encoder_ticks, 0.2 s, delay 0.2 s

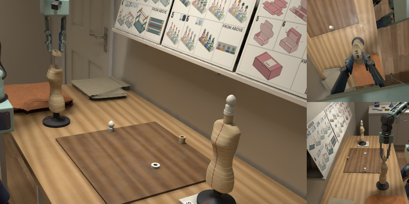R joints -65 5 -28 112 3 64 126, 336 242 320, 0 0 -100, -100 1 0, 32. Torso joints 394. Base. Camera -115 -1189 634, 51 79 -33, 85 -52 7
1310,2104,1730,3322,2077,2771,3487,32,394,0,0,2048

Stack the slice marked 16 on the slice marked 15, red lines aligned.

1313,2110,1732,3336,2081,2751,3483,29,394,0,0,2048
